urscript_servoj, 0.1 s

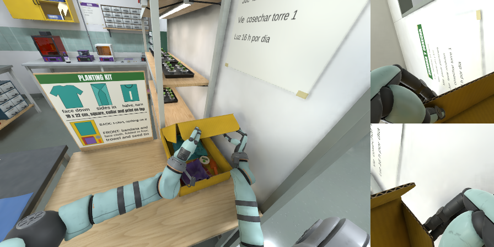R joints 0 -2 30 121 -6 4 85, 436 -440 1062, 95 15 28, 2 -91 42, 30, tips 4 4 104, 16 48 107, 2 45 104. L joints 71 6 -80 84 -72 -64 138, 422 -254 1108, 65 -75 9, 27 11 -96, 0, tips 13 -37 103, 16 -47 104, 4 -48 103. Torso joints 259. Base. Head -27 30. Camera 131 -43 1402, 71 -39 -58, -45 -89 5
servoj([-0.0052, -0.0311, 0.5311, 2.1097, -0.1101, 0.0779, 1.4886]) # right
rq_move(159) # right
set_thumb([0.004, 0.004, 0.104]) # right
set_index([0.016, 0.048, 0.107]) # right
set_middle([0.002, 0.045, 0.104]) # right
servoj([1.2412, 0.1129, -1.3940, 1.4746, -1.2486, -1.1085, 2.4062]) # left
rq_move(255) # left
set_thumb([0.013, -0.037, 0.103]) # left
set_index([0.016, -0.047, 0.104]) # left
set_middle([0.004, -0.048, 0.103]) # left
set_torso([0.259])
set_base([0.000, 0.000, 0.0000])
set_head([-0.4686, 0.5247])

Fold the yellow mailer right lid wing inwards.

servoj([-0.0284, -0.0389, 0.5291, 2.0990, -0.1150, 0.1166, 1.4800]) # right
set_thumb([0.004, 0.003, 0.104]) # right
set_index([0.016, 0.051, 0.107]) # right
set_middle([0.003, 0.046, 0.104]) # right
servoj([1.2230, 0.1092, -1.4119, 1.4761, -1.2673, -1.1230, 2.4039]) # left
set_thumb([0.017, -0.064, 0.088]) # left
set_index([0.017, -0.028, 0.095]) # left
set_middle([0.004, -0.041, 0.100]) # left
set_base([0.000, 0.000, 0.0004])
